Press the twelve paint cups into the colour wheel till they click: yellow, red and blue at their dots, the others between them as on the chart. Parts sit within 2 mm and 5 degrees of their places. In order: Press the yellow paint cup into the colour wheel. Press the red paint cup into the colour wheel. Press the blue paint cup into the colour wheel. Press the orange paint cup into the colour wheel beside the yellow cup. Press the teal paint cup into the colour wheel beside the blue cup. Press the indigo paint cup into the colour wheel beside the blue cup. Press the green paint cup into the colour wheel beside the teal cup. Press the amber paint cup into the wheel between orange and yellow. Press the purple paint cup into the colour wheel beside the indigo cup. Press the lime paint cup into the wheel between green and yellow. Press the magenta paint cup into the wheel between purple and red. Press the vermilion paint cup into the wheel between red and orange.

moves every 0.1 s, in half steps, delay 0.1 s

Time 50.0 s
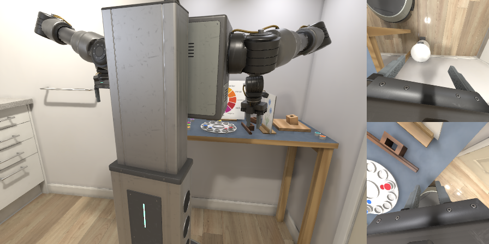C516 R593571475516597516567501426038e633473449 L388550526500600500405500532110e353458482

R610508466505536489500e542508423
R611508469505538489500
R612508476506536487500
R613508482504536487500
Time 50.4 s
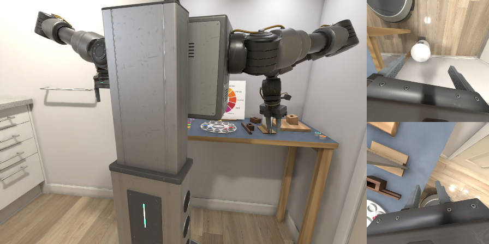C516 R616573469527595514545500411038e642475432 L389550526500600500405500532110e353458482

R617508488503536488500
R618506495503536488500e513506455
R616506503502534487500
R615504511502532487500
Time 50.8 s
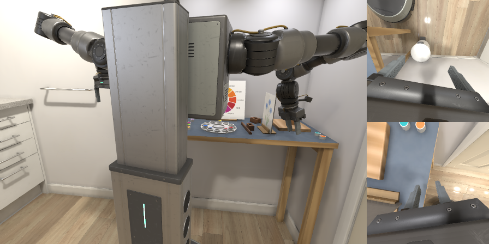C516 R640575467538592508521500402038e646478422 L389550526500600500405500532110e353458482

R610504516501530489500
R608504519501528489500
R600506522500524491500e498518519
R586506524502518492500e497520525
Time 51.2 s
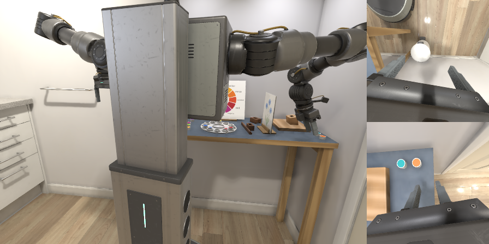C516 R663576470545589499499499400038e646480423 L388550526500600500405500532110e353458482

R567510522501514494500e495518524
R550510520500510496500
R531514515501506498500
R515520510501502498500
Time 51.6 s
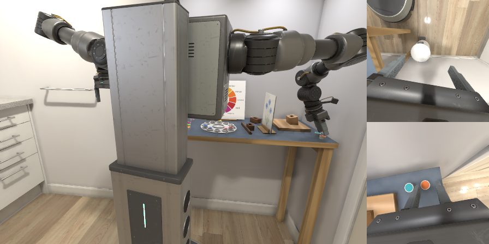C516 R676578474547588494489499401038e645484428 L389550526500600500405500532110e353458482

R505524503e500522509
R501520503501500498500e501522503
R500514500e503518499
hold
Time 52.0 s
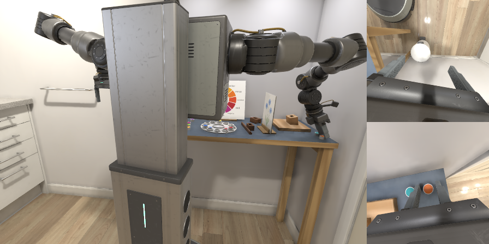C516 R678582475548587494489500401038e645487429 L389550526500600500405500532110e353458482

hold
hold
hold
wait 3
R500500500500500500476
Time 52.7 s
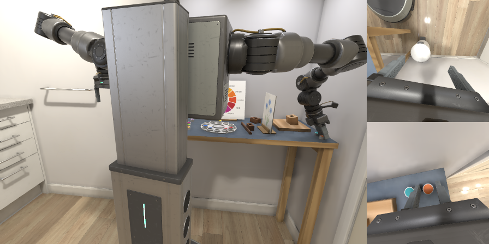C516 R678582475548587494489500401038e645488429 L389550526500600500405500532110e353458482

hold
hold
hold
R500496500
R498488499
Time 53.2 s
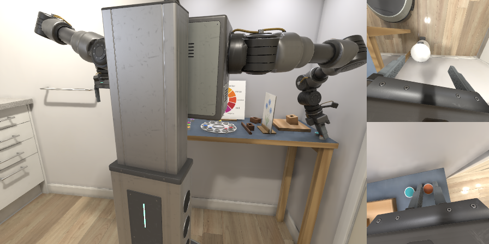C516 R678582475548587494489500401025e645488429 L388550526500600500405500532110e353458482

R487482494
R471480486
R447480476
R422478469
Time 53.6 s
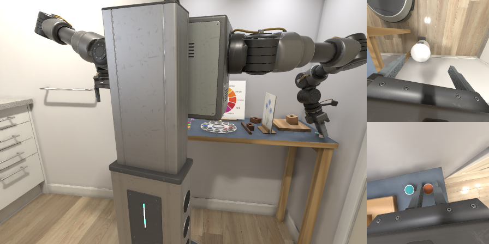C516 R674579473548587495489500401025e646486426 L389550526500600500405500532110e353458482

R407476464
R399478465e494466513
R393478468e482446542
R389480473e473440565
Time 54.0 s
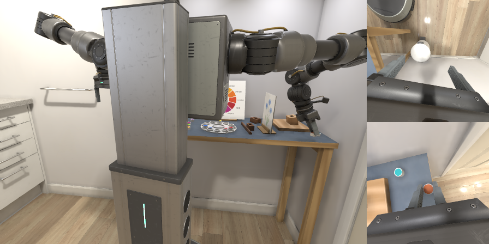C516 R654574466548587496489501401025e645479427 L389550526500600500405500532110e353458482

R387480481e463444582
R387482490e447446601
R388484501e425448617
R389486517e416458619
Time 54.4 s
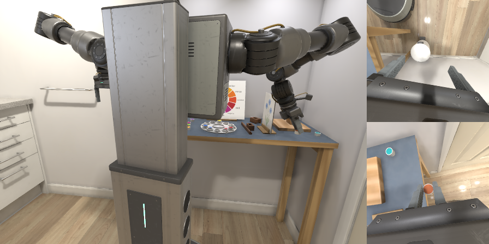C516 R632570462548587495489501401025e634468447 L389550526500600500405500532110e353458482

R394488535e410474612
R398492550e400476605
R406494566e392474594
R412496575e400482578
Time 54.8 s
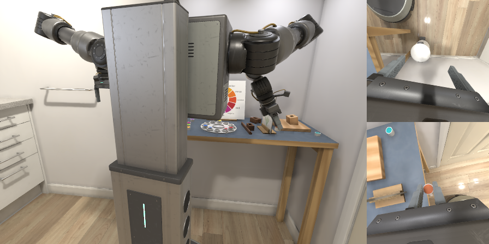C516 R610568470548587495489500401025e613462468 L389550526500600500405500532110e353458482

R420500581e415496561
R427504587
R433504592
R439506595
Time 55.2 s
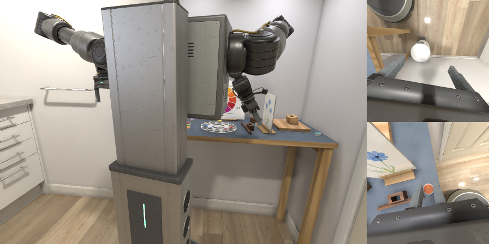C516 R594568487548587494488500401025e596463480 L388550526500600500405500532110e353458482

R441508598
R445510600
R449512595
R456514585e429524528
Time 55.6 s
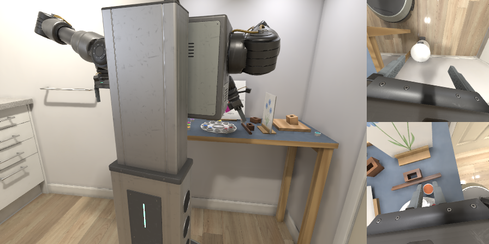C516 R581570507548587494488499401025e581468487 L388550526500600500405500532110e353458482

R465516572
R474518558
R483516539
R491516522
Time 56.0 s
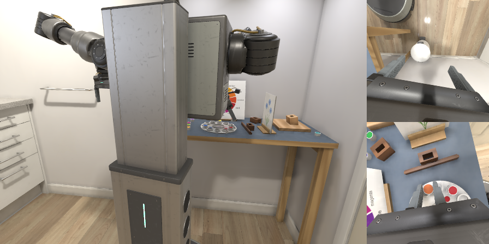C516 R574573521548588494489499401025e570473491 L388550526500600500405500532110e353458482

R497510510
R499506502
R500500500
hold
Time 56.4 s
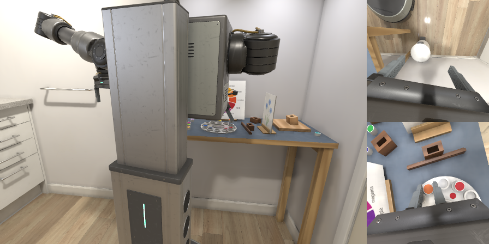C516 R573575523548588495489500401025e569475491 L388550526500600500405500532110e353458482

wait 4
R503508499
R503516499
R503518499
R500512500
